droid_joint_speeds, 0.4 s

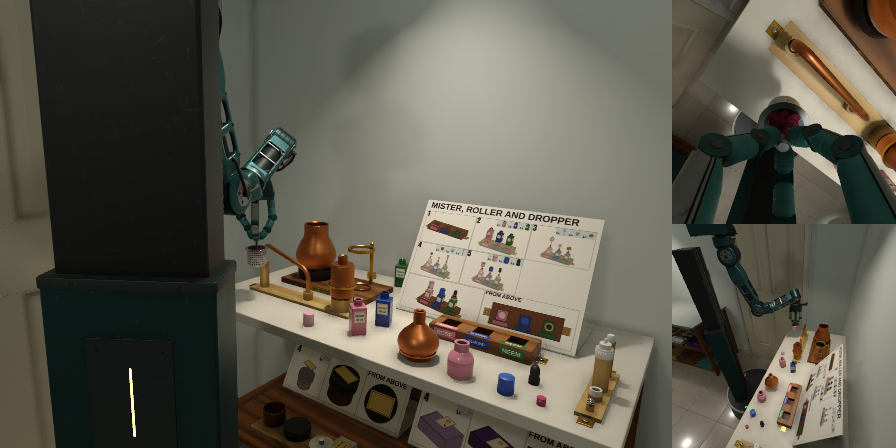R joints 17 13 103 42 -106 112, 455 -42 976, 0 0 -100, -40 -92 -1, 8, tips 0 -13 152, 11 6 152, -10 6 152. Torso joints 811. Base. Camera -758 -288 1251, 98 3 -20, 4 -100 2

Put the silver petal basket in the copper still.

[0.13, 0.39, -0.02, -0.30, 0.22, 0.86, 1.00, 0.000, 0.000, 0.000, 0.000, 0.000, 0.000, 0.000, 0.000, 0.000, 0.000, 0.000, 0.000, 0.000]
